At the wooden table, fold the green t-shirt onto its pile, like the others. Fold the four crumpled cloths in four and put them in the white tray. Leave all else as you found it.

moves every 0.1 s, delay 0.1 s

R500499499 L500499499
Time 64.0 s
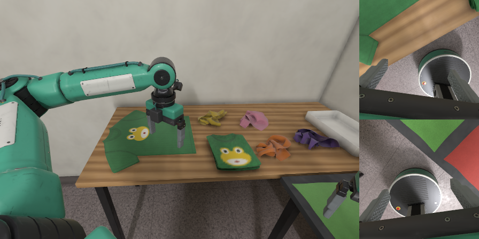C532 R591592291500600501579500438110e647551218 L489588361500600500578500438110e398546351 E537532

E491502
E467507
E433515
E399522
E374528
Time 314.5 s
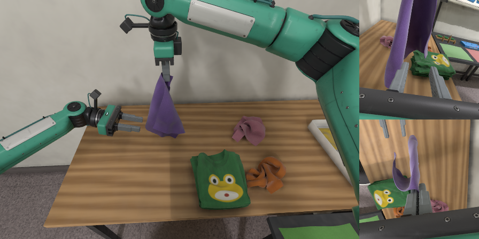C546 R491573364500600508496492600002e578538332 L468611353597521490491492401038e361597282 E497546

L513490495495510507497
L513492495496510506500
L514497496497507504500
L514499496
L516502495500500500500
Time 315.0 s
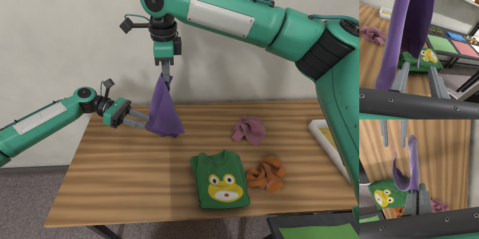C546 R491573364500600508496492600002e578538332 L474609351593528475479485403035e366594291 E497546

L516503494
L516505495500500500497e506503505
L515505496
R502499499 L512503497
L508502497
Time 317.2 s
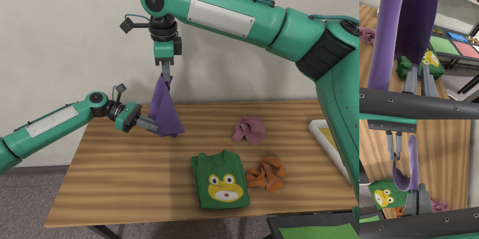C546 R491573364500600508496492600002e578538332 L482611349593527476479485403002e369596293 E497546

L501499499
hold
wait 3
L499499499502499504500
R501500499 L496499499504498508500
R502501498 L492499500505498510500
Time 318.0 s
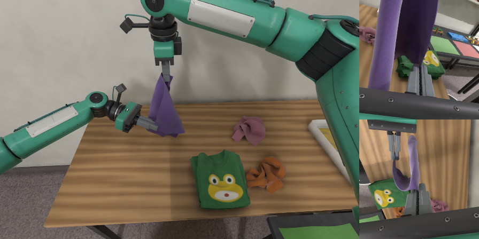C546 R491573364500600508496492600002e578538332 L482611348592531477480486403002e367594292 E497546

R502503498 L489500502505498510500
R502504499 L487500503505499510500
R503504499 L484500503505499510500
R503504499 L482500503505498510500e491482498
R503505499 L481500502505498510500
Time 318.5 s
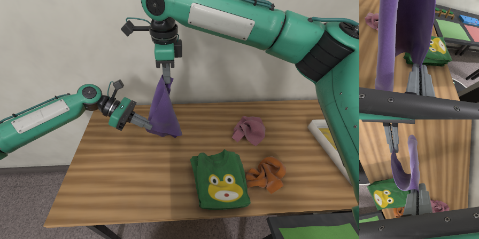C546 R492575364500600508496492600002e579539332 L475612350586548483485492401002e363586291 E497546

R502505499 L480500503505498510500
R502505499 L481500503504498510500
R502506499 L482500504504498510500
R502506499 L484499504505499510500
R502506499 L484497504504498512500
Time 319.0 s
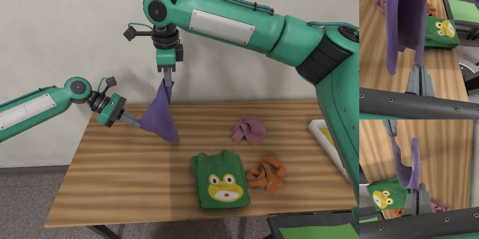C546 R492578364500600508496492600002e580541333 L465612352576564491490498401002e359578289 E497546

R501507498 L485495504502497514500
R501509498 L485493505500497514500
R501509499 L485491505500498514500e503479509
R501510499 L485489506501498515500e503478509
R500510498e498503501 L485487506501497515500
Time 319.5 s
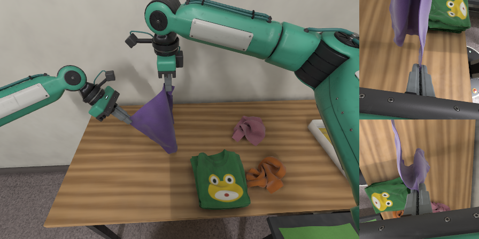C546 R492583364500600508496492600002e580544333 L456610356559580496494499400002e359568292 E497546

R500510498 L486486505500497515500
R500508499 L487486505500497515500
R501509499 L490487505501497515500
R501507499 L492487504501497514500
R500506499 L493487503501498513500
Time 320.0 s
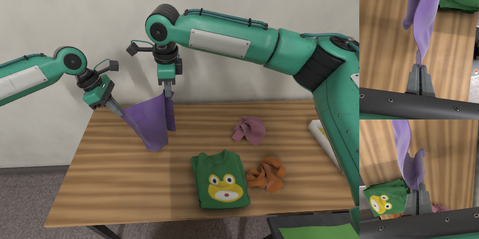C546 R492589364500600508496492600002e580546333 L449603359536593500500500400002e362559296 E497546

R500505499 L494486503502498512500
R500505498 L496486503503498512500
R500505498 L496486503503498511500
R501504499 L497486503503499511500
R501504499 L497488502503499511500
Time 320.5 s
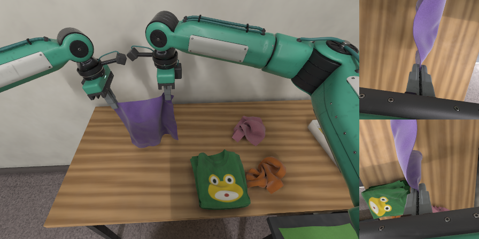C546 R491592364500600508496492600002e580548333 L446597361516599505503504400002e366552300 E497546

L498491501503498511500
R501501499 L500493500502498510500
L501496500501499507500
hold
L500499499
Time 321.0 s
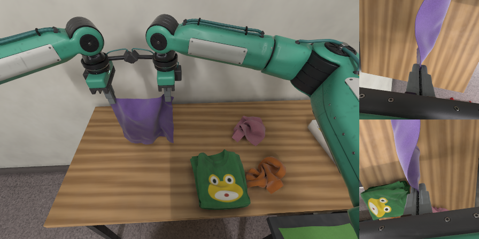C546 R491593364500600508496492600002e580548333 L445593362500600509504509400002e369548304 E497546

hold
R500499498
hold
hold
hold
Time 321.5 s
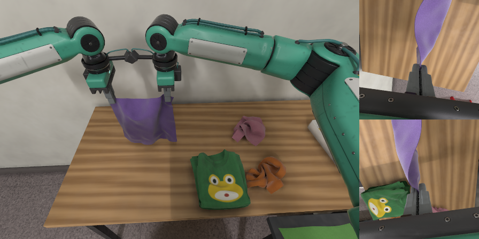C546 R491593364500600508496492600002e580548334 L444593362500600508504508400002e369548303 E497546

R501499498
hold
hold
hold
hold
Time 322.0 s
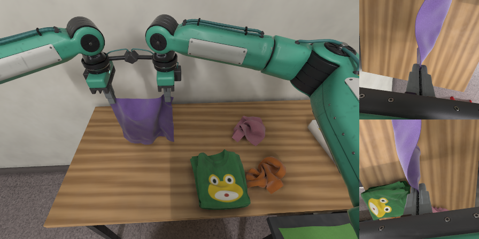C546 R491593364500600508496492600002e580548334 L445593362500600508504508400002e369548303 E497546

hold
hold
hold
hold
hold
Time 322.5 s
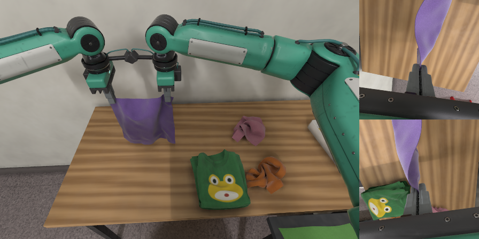C546 R491593364500600508496492600002e580548333 L445594362500600508504508400002e369548303 E497546

hold
hold
hold
hold
hold
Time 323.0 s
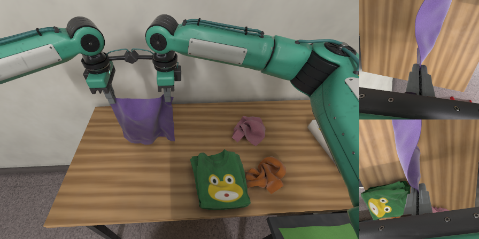C546 R491593364500600508496492600002e580548333 L445594362500600508504508400002e369548303 E497546

hold
hold
hold
hold
hold
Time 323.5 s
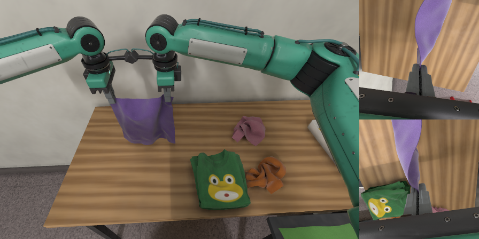C546 R491593364500600508496492600002e580548333 L445593362500600508504508400002e369548303 E497546

R500500503501500498500 L500499503501500500500
R499501508502500496500 L498500508
R498502516502500495500 L495502515502500500500
R498503521502500495500 L493504521
R498505526502501496500 L492505525502500500500
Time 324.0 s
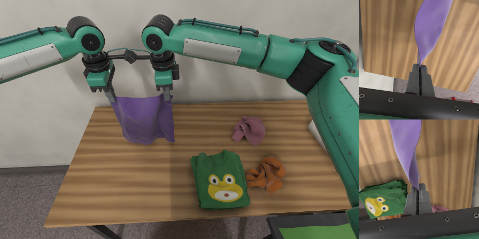C546 R490594369505599510496490599002e574547334 L443594367500599510504510401002e370549305 E497546

R497506527502501496500 L491506527e508500507
R498506526502501495500 L492506526502500501500e508501507
R498506524503500495500 L492506523503500501500e508502507
R498507518503500496500 L494507517e506507506
R499507511502500496500 L496507511502500500500e504506504
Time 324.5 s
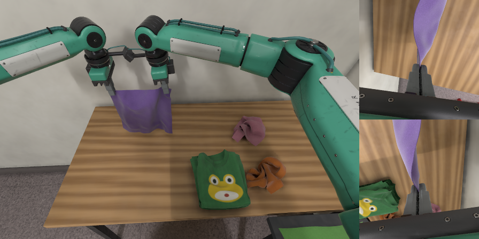C546 R489597383514598513496487599002e564548335 L438598380500599513504513401002e373550307 E497546

R500509502503500497500 L500509502503500500500
R502511495503500499500 L501510495504500500500
R502512490503500501500 L502511490503500500500
R502514486503500501500e508504500 L502514486503500500500
R502515484503500500500 L502516484503500501500
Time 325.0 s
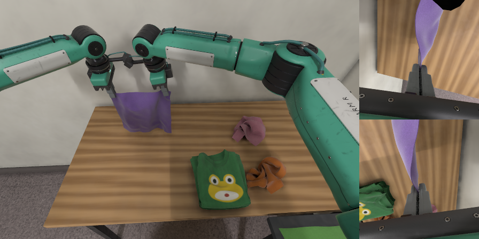C546 R488603382517597517496483598002e565550335 L438604380500599517504517402002e371554305 E497546

R502514483503500500500 L502515483503500501500
R502515483502500500500 L502514483502500500500
R502515482 L502515482502500500500
R502515481501500500500 L502515480
R502515479 L502515479
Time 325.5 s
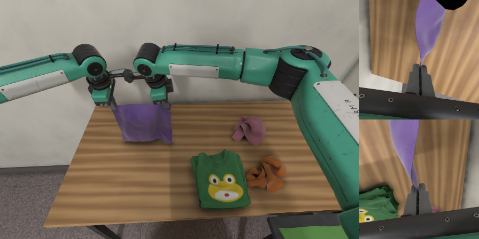C546 R489611374517596521497479598002e569553335 L438612371499598522504522402002e366557300 E497546

R502515478501500500500 L502515478e493504493
R502515477 L502515477501500500500
R502516477501500500500 L503515477
R502516476 L502516476501500500500
R502515477501500500500 L502515477
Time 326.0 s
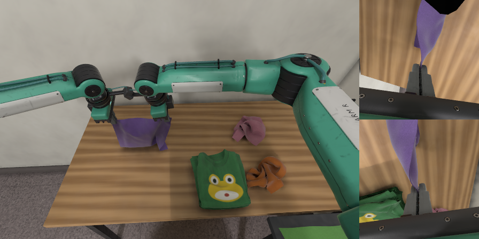C546 R489620363517596523497477597002e571557335 L439621360499597523504523403002e361560296 E497546

R502515477 L502515477
R502515477499500500500e501506500 L503515477499500500500
R503516476498499500500 L503515476498500500500e498506496
R502515476497499500500 L502516475497500500500
R502515475496500500500 L502515475497500500500
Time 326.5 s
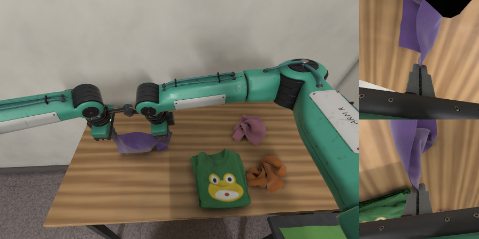C546 R490629351517596522496478598002e572561335 L440629348500598522504522402002e359564292 E497546

R502516476496500500500 L502517476496500500500
R502514478496500500500 L502514479496500500500
R502513482496500500500 L502512481496500500500
R502511485496500500500 L502510485496500500500
R501509489497500500500 L501509489497500500500
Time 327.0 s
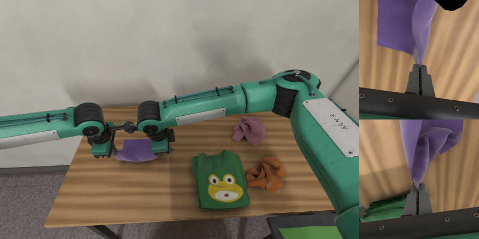C546 R490637340517597515496485599002e572567335 L440638338500599515504515401002e357568290 E497546

R501507492497500500500 L501508492497500500500
R501506494496500500500 L501505495496500500500
R501504496496500500500 L501503497496500500500
L501501498
R501499499
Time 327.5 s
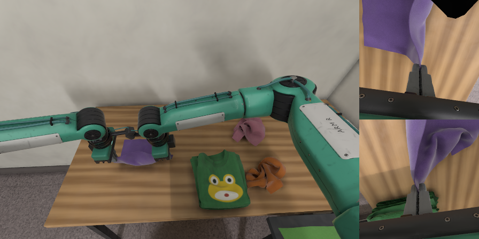C546 R490641337517598509496492600002e572570334 L440641335500600509504509400002e358569291 E497546

hold
hold
hold
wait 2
R502499500
L501499500
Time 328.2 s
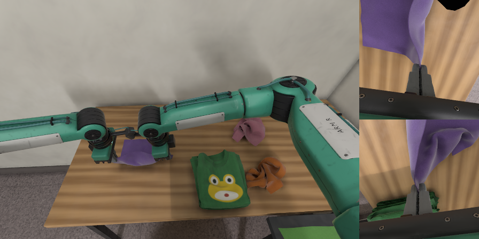C546 R490641337517598509496492600002e572570335 L440641335500600509504509400002e358569291 E497546

hold
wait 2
L501498499
R501496500499500500500 L501495499499500500500
R501491501497500500500 L501490500497500500500
R501483502496500500500 L501484502497500500500
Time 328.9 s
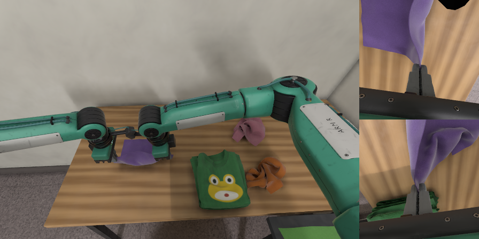C546 R490640338518598508496493600002e572569335 L440640335500600508504508400002e358569291 E497546

R501477503497500500500 L501478503497500500500e501488504
R501472503497500500500 L500471503496499500500
R501468503496500500500 L500467504496499500500
R502465504496500500500 L500464505496500500500
R501464505497500500500 L500464505497500500500
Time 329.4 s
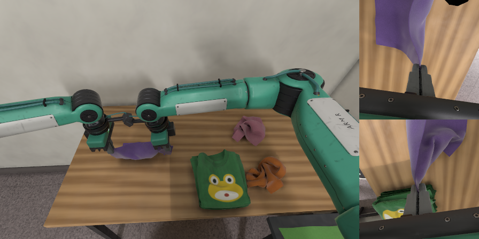C546 R490626340517598501496499600002e573563335 L440627337500600501504501400002e359561292 E497546

R501464505497500500500 L500464505497500499500
R501466504496500499500 L500465504496500499500
R501470504496500499500e498485500 L500469503496500500500e504486505
R501473504497500500500e497485500 L500473503497500501500e504486505
R502480502497500500500e498487500 L501480502497500500500
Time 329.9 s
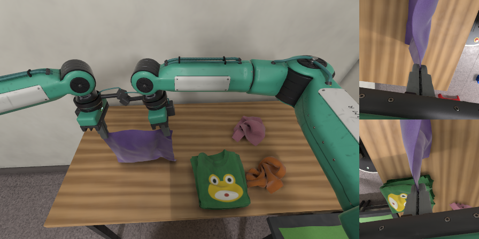C546 R490609343518598495496505600002e573555335 L439610340501600495504495400002e360555294 E497546

R502486499496500500500e500487499 L501486500496500500500
R501492494495500500500e499488499 L501491495494500500500
R501496487493500500500e498496500 L501496486493500500500
R502496477492500500500e501498500 L502497476493500500500
R503498465492500500500 L503499465492500500500
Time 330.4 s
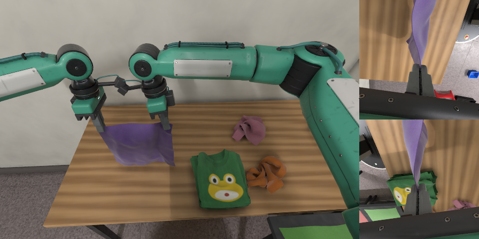C546 R491604339518597486496515599002e573550335 L439604337501599486504486401002e360553294 E497546

R503498456492500499500 L504499456491500499500
R503497451492500499500 L504496451491500499500
R504498446492500500500 L504498446492500500500
R504499444491500500500e501508500 L504498444492500500500e490501487
R504498444491500500500 L505498444491500499500e490499486
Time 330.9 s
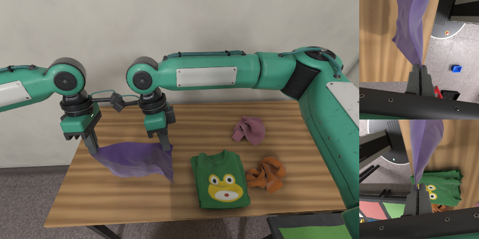C546 R492603316518595473496528596002e574553335 L440604313501596472504472404002e355554288 E497546

R503498446491500499500 L504497446491500499500
R503499450492500499500 L504498450491500500500
R503499456491501500500 L503498456491500500500
R503499466491501500500 L503499466491500499500
R502500475492500500500 L503500475492500499500
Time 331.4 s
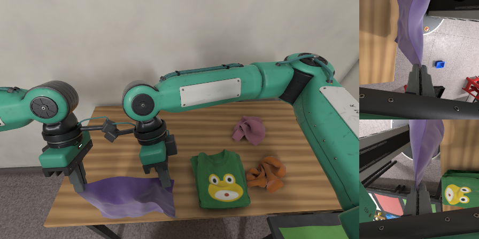C546 R493603291519589459497542591002e572558336 L441603288502591458503458409002e352555283 E497546

R501504483495500500500 L503504483495500500500
R501509489497500500500 L502509489497500500500
R501516492498500500500 L501515492
R501521493e501512500 L501520493499500500500
R502523494499500500500e500512499 L501523494499500500500e500509500
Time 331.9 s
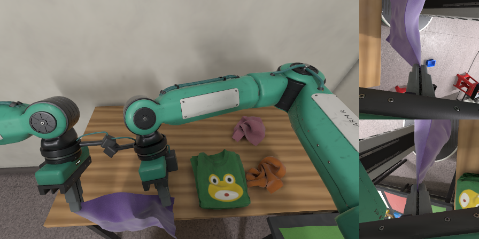C546 R493608284519586453497549587002e571563335 L441608281502588452503452412002e351559282 E497546

R501523495 L501523495499500500500e502508501
R501518496499500500500 L501518497499500500500
R501513497499500500500 L502513497499500500500
R501506498 L501506498
hold
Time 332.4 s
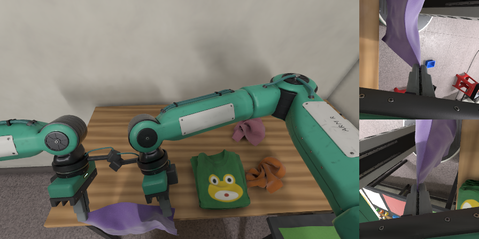C546 R493618282520585451497550586002e571569335 L441618279502586450503450414002e351563282 E497546

hold
hold
R501500500
hold
hold
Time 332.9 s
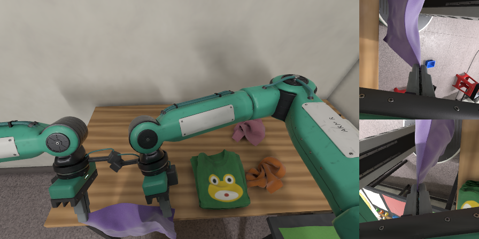C546 R493618282520585451497550586002e571569335 L441618279502587450503450413002e351563282 E497546

hold
R501502503 L501503504
R501506509501500501500 L501507509501500500500
R500512517502500500500 L500512517502500500500
R500515523502500500500 L500514523
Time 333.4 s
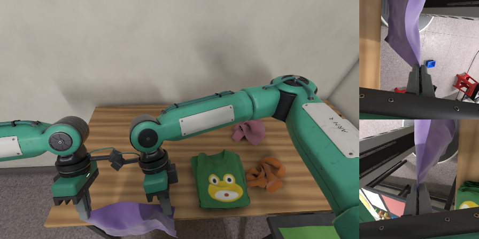C546 R493620285519586452497549587002e572570335 L441621282502587451503451413002e352564283 E497546

R500516525502500500500 L499516526502500501500
R500516526 L499516526502500501500
R500514525503500500500 L500514524503500500500
R500513524504500501500 L500512524504500500500e505500508
R500512523504500501500 L499511524505500500500
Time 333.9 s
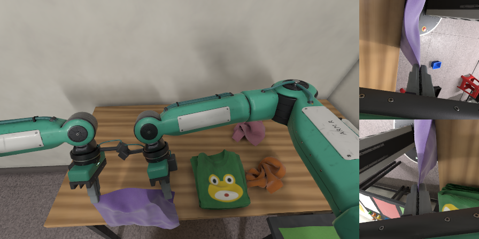C546 R492628298520587455497546589002e573572334 L441629296502589454503454411002e355567287 E497546

R500511524504500500500 L500511524504500501500
R500511525504500500500 L500511524504500501500
R499510525504500500500e498496501 L499511525504500500500
R500509524504500500500 L499509525504500500500
R500508524504500501500 L499507524504500500500
